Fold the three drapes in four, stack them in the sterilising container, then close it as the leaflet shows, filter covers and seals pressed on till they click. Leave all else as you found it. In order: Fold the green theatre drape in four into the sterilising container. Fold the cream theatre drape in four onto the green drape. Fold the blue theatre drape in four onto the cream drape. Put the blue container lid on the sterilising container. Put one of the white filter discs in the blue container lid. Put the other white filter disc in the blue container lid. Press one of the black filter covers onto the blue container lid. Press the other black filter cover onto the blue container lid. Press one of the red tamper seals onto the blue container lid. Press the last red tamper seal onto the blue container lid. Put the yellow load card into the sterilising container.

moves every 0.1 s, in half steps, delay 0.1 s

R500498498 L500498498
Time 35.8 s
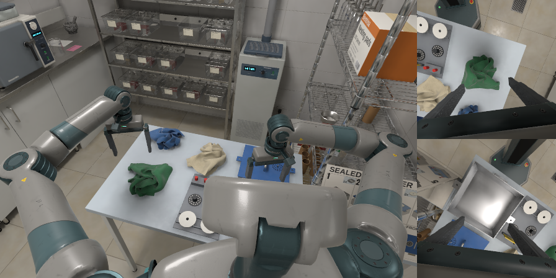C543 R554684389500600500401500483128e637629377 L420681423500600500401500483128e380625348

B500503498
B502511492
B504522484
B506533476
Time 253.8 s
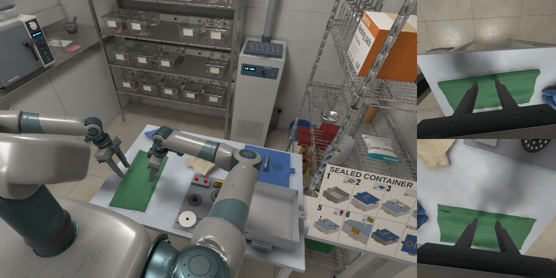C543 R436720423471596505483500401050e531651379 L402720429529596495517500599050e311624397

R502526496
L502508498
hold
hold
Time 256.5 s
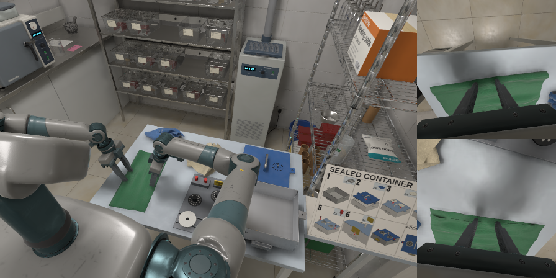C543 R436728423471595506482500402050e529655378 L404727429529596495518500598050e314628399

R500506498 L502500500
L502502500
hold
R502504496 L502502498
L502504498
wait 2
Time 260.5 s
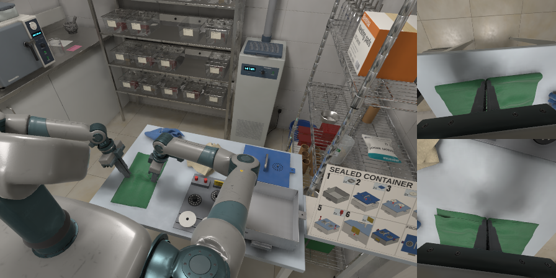C543 R435728423470595506481500402003e529656378 L404728429529596495518500598004e314629400

R502466498500498498500 L500468498
R502456496 L502458498
R502454496 L500454496
R504454498498500498500 L502454496
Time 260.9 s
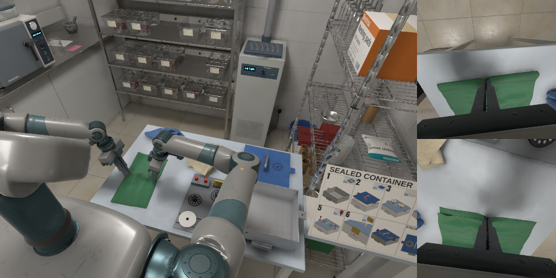C543 R436725424471596505482500402003e530654379 L404725429529596494518500598004e314627399

R508446499 L504448498
R512438497 L510440499
R516432498e508476503 L516432500e507468505
R518428496e517458504 L518428498500502502500
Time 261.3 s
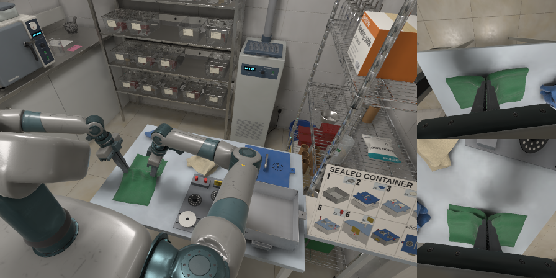C543 R436718423472596505482500402003e530649380 L404718429529596494518500598004e312624398

R520428496500502500500e517454504 L518426498
R520428498 L518428498
R518428498 L516428498
R518428498 L518428500
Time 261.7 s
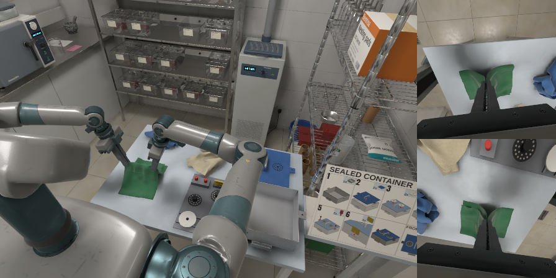C543 R439705423472596505481500402003e533642380 L407705430528596494519500598004e313618399

R518428496 L518428500
R518428498 L518428498500502500500
R518428498500502500500 L518428498e511468505
R518432498 L516430498e513466505
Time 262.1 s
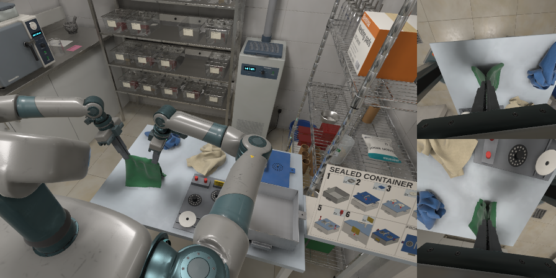C543 R441696424472596505481500402003e536636380 L409696430528596494519500598004e314614399

R514450497 L512450499
hold
L504488498
hold
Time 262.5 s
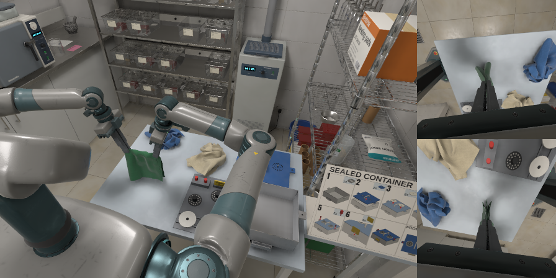C543 R444686424472596505480500402003e537631380 L412686430529596494520500598004e316610400

hold
hold
R527484493 L527484493
R555468489500502500500 L555470491502502500500
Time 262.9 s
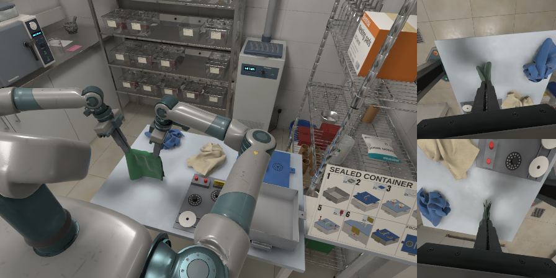C543 R443685424472596505480500402003e537631380 L412685430529596494520501598004e316609400

R579456486 L579456488
R589452483e569474465 L589452487502504500500
R589452483500502500500e567474463 L589450487
R587452484500504500500e567470461 L587452487500502500500
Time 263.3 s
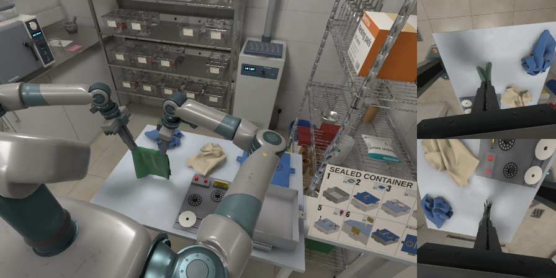C543 R453680422472596506480500402003e546628376 L422680429528596494521500598004e323606404

R585452484e562476460 L587452487500502500500e578466533
R587452484 L587452487500502500500
R589450485500502500500 L589450487
R589454483 L589454485502502500500
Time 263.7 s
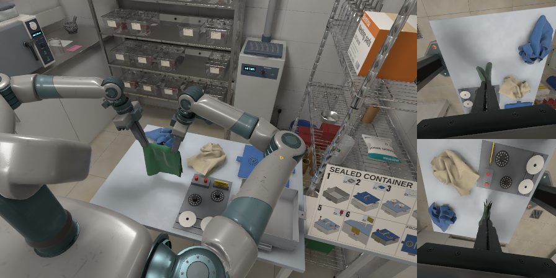C543 R467673420471596507478500402003e556624370 L435673427528596493522500597004e335601409

R593468483500502500500 L593466485
R599480484 L599480484e591482525
R603492484498502498500 L603492484500502500500e599486525
R605496484 L605496486e603490522
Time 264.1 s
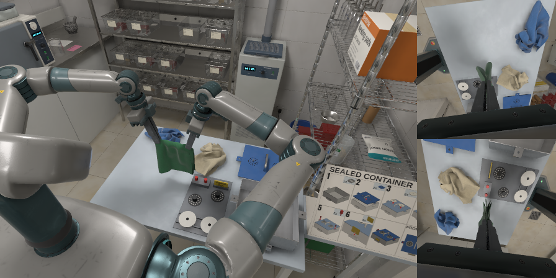C543 R481667418471596507477500403003e566622362 L450667426528596494523500597004e348597414

R605498484 L605498486e604496520
R605498484 L603498486e602498516
R603498484500502500500 L603498484e602500512
R603498484 L603498484e603502508
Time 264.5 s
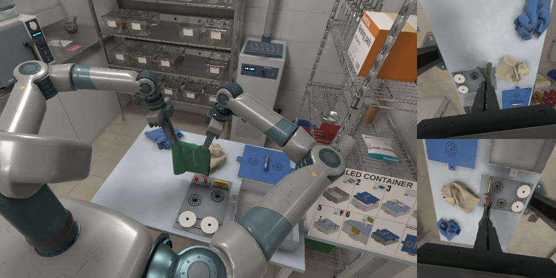C543 R498667416472596506477500403003e575622353 L467667424528596493524500597004e364595417

R605498484 L603498484e603502504
R605498484 L603498484e602502500
R603498484 L603498486502502498500e604506498
R603498484 L603498486e604508494
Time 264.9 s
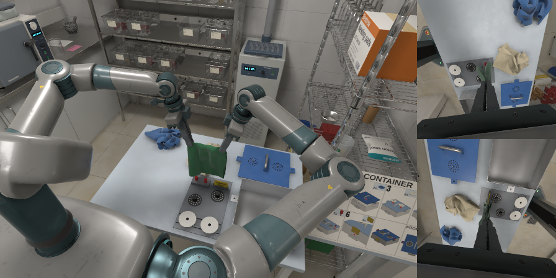C543 R513667414471596507476500403003e583623343 L482667422528596493524500597004e381594418

R603498484 L601498486e606510490
R603498484500502498500 L601498486e605512486
R601498484 L601498484e607514482
R601496486 L601498484e606514478
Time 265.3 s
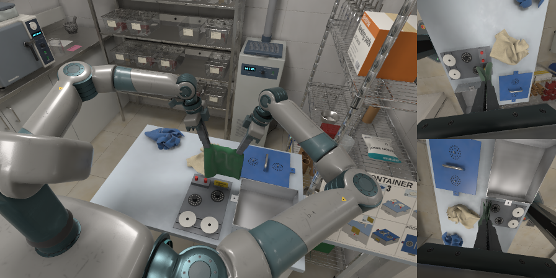C543 R532667412471596507476499403003e589623334 L501667420528596493525500597004e397595416

R601498484 L601498484e608518473
R599498484 L599498486e610518469
R593502485 L593502487e599518466
R585506486 L583504486
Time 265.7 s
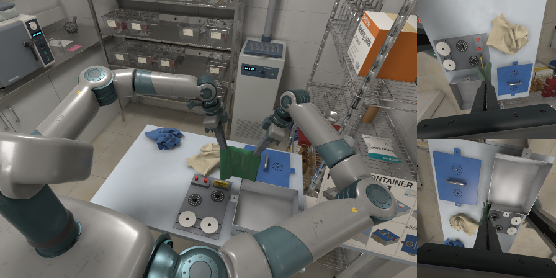C543 R548667410471596507475499403003e592623326 L517667418528596493525500597004e414597412

R577508486 L575508487
R573510487 L571508487
R571510487 L571510487
R571510487 L571510487
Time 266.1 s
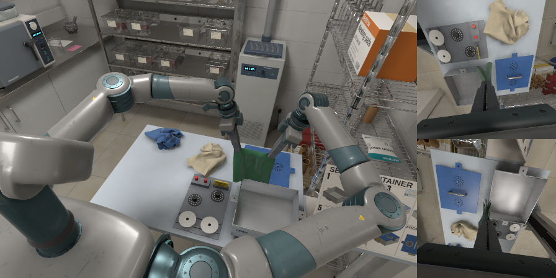C543 R562668408472596507475499403003e594624322 L531668416528596493525500597004e427600407

R573510487 L573510487
R573508487e505500485 L571510487
R573508487e505496485 L573510487
R567508487 L567508487e592548435
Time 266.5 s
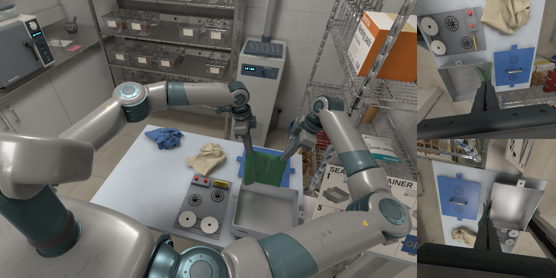C543 R574670406471596507475499403003e595625318 L543670414528596493525500597004e440604400

R549506491 L547506489e573546449
Le543532470
hold
hold
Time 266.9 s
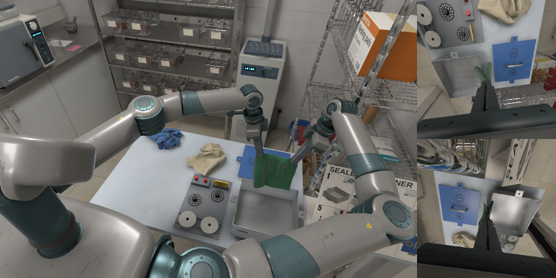C543 R583672405472596507475500403003e596623317 L552672413528596493525500597004e451610393

hold
hold
hold
hold
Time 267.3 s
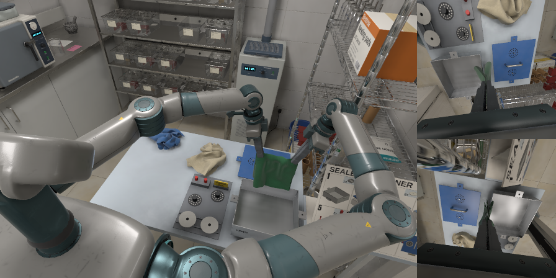C543 R583672405472596507475500403003e596623317 L552672413528596493525499597004e451610393

R496496496 L492498497
hold
hold
hold
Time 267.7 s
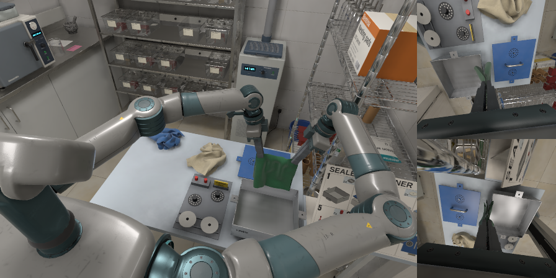C543 R583672405472596507475500403003e596623316 L552672413528596493525499597004e450610393

hold
R498498498 L496498496
hold
hold
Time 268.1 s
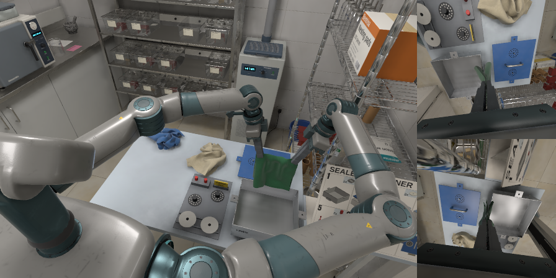C543 R583672405472596507475500403003e596623316 L552672413528596493525499597004e450610393

hold
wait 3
R498498504510500497500 L496498502510502497500
R501500510520500496500 L499500510518502496500
R501500514527500493500 L499500514525500494500
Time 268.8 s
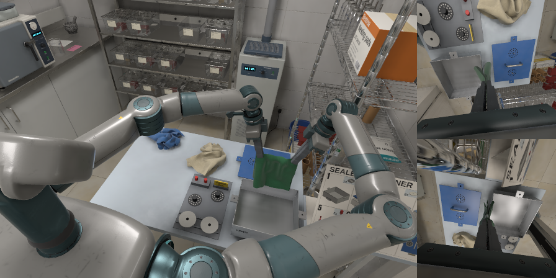C543 R583672405472596509475502403003e596624316 L552672413529596495525497597004e450610394

R502500516531500493500 L500500516529500493500
R502500518531500493500 L500500518531500491500
R502500518531500493500 L500500518531500491500
R502500520531502493500 L502500518531500491500
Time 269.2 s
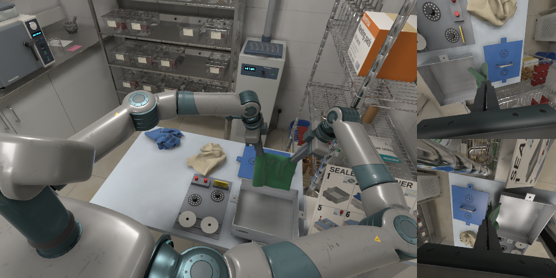C543 R584673408476594524476518405003e598625309 L553673416533594510525481595004e446608396

R502498518531502491500 L502500518529500493500
R502498518531500491500 L502498516529500493500
R502500516531500493500 L501500514529500493500
R499516510524500496500 L499516508522500494500
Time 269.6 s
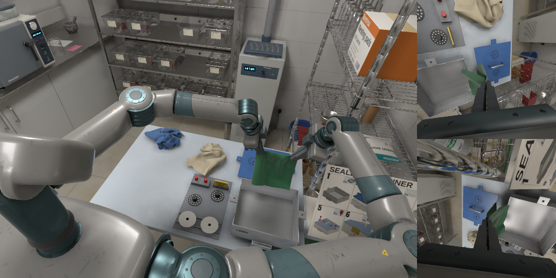C543 R585673411480590540477535409003e600627301 L553673419536590525524465591004e444605398

R498532502 L496532502
R498544496 L496544496
R497546492 L495548494e508526499
R497534492 L495536494
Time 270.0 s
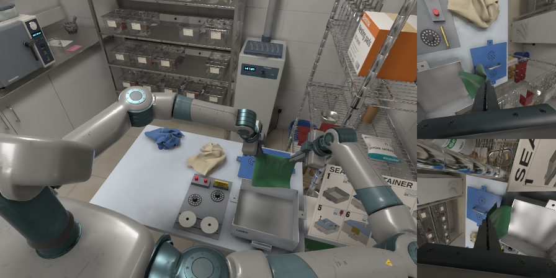C543 R585678412481586547477543413003e601629296 L554678420538587532523458588004e443605398

L495518494
R496506496500500498500
hold
R496498498
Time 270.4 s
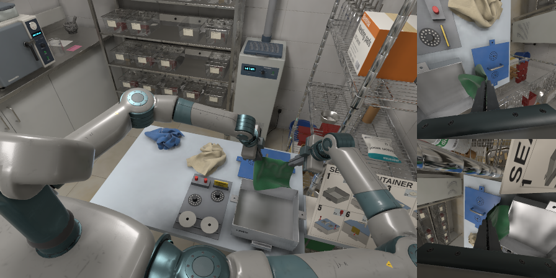C543 R585682411481586547477543413003e601630295 L553682419538587532523458588004e443607399

hold
hold
hold
L496496498
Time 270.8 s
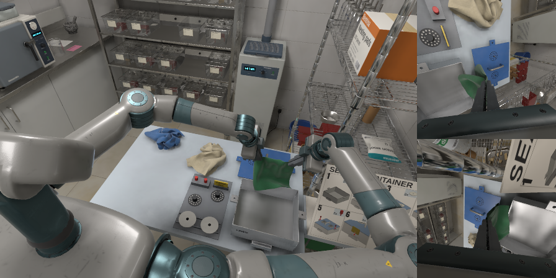C543 R585682411482586547477542412003e601630295 L553682419538587532523458588004e443607399

hold
R496496500
hold
hold
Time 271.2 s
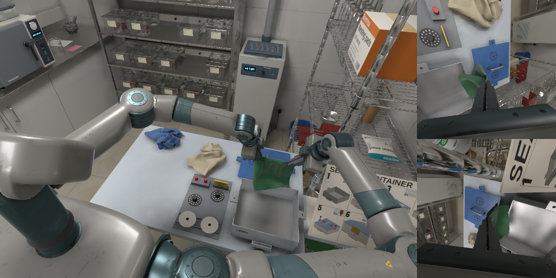C543 R584682411482586547477543412003e601630295 L553682419538587532523458588004e443607399

R498496498
hold
hold
hold
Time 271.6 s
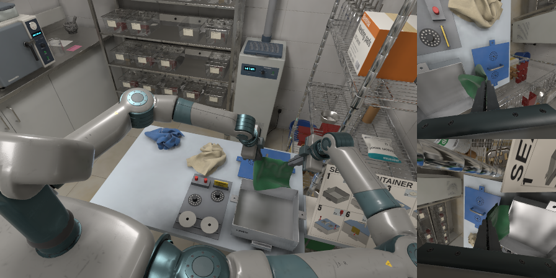C543 R584682412482586547477542412003e601630295 L553682419538587532523458588004e443607399

R498482500 L498484502502500500500
R500468504 L499468506
R501456506 L499456508
R501452508 L499452508
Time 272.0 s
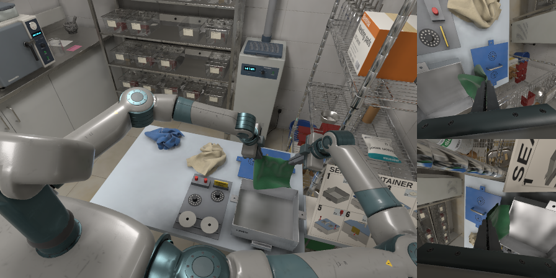C543 R585679412482586547477543412003e601630295 L554679420538587532523458588004e443606398

R501450508 L499450508
R501450512 L499452512502500500500
R502464522504500498500 L502466522506500499500
R503480536510500497500 L503480536510500497500
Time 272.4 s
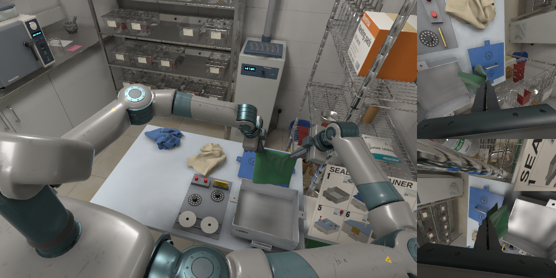C543 R585673413482586547477543412003e601628298 L554673422538587532523457588004e443603398

R506494546514500495500 L506492546514500497500
R507498548516500494500 L505498548516500494500e510506495
R505498536 L503500536
hold
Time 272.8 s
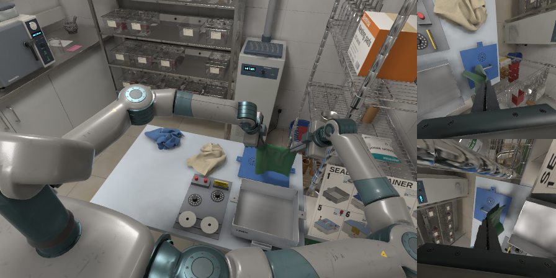C543 R586671420483584551478548415003e600629301 L555671428539584537522452585004e443603398

hold
L496496500
hold
hold
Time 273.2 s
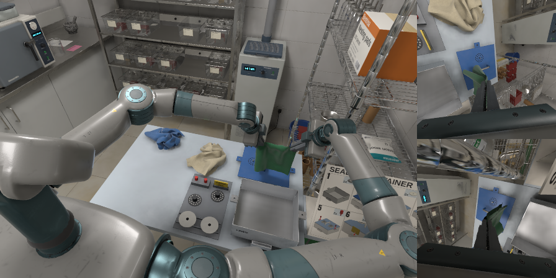C543 R587671422484583554479550416003e600629302 L556671431540583539522450584004e444603397

hold
hold
hold
hold
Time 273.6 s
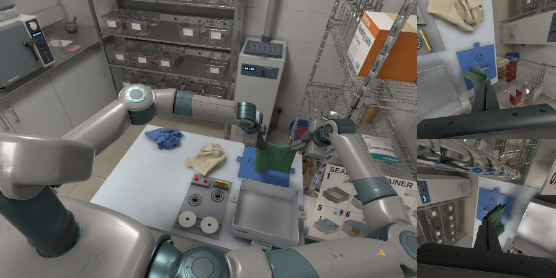C543 R587671422484583554479550416003e600629302 L556671431540583539522450584004e443603398

hold
hold
hold
hold
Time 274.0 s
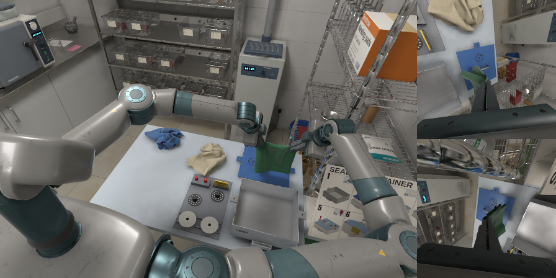C543 R587671422484583554479550416003e600629302 L556671431540583539522450584004e443603398

hold
hold
hold
hold
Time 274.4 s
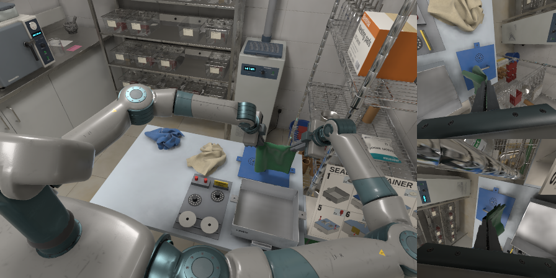C543 R587671422484583554479550416003e600629302 L556671431540583539522450584004e443603398

hold
hold
hold
hold
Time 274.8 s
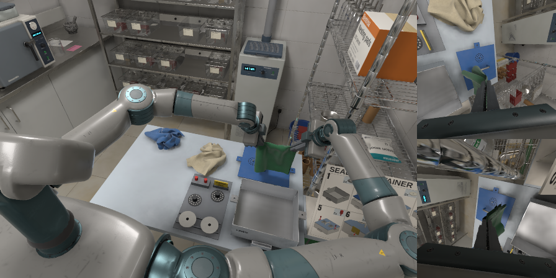C543 R587671422484583554479550416003e600629302 L556671431540583539522450584004e443603398

hold
hold
hold
hold
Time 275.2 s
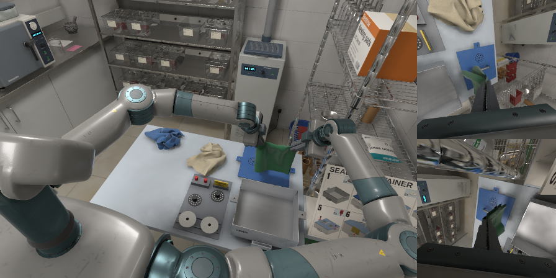C543 R587671422484583554479550416003e600629302 L556671431540583539522450584004e443603398

R495512492 L495510490
R495526486 L492524485
R492538481 L492538481
R494540478 L492542479
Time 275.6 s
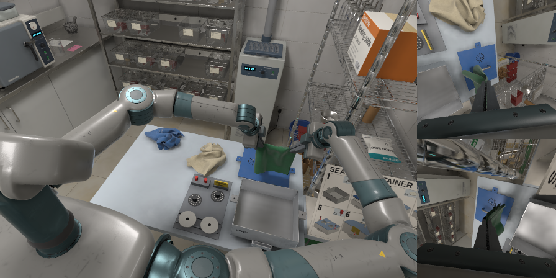C543 R586674421484583554479550416003e600630301 L555673430540583539522450584004e443604398

R492542479e502506482 L492542477
R492540477 L492540475
R491530471 L489530471498500500500
R488520463498500500500 L488520463
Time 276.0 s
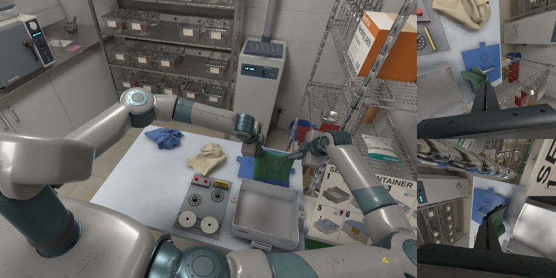C543 R586680418484583554479550416003e600631297 L555680426540583539522450584004e443606398

R488510457 L486510457
R487506453 L485506453498500502500
R487504451498500500500 L485504453498500502500
R487504451498500502500 L485504453496500502500e505490493
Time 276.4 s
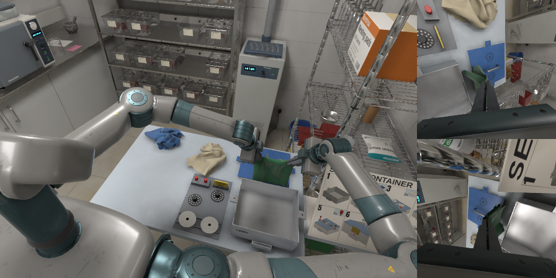C543 R584683412484583553478550416003e601631292 L553683420540583538522451584004e443607399

R485506453496500502500 L485504451e504494496
R487506453 L485504451e504494496
R485504453 L485506451498500500500e506496495
R487506453498500500500 L485506453498500500500
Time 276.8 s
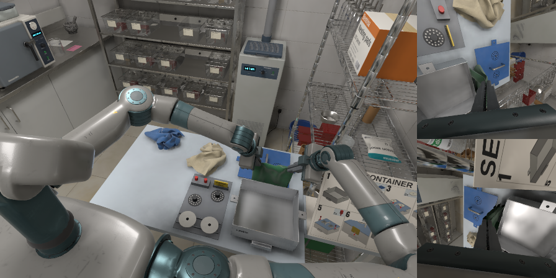C543 R583684404483584552478548415003e601630285 L551684412539584537522452585004e443605399

R485510451 L485512453496500500500
R485516451496500500500 L485516453
R485520453 L485520453496500500500
R485522453496500500500 L485522453
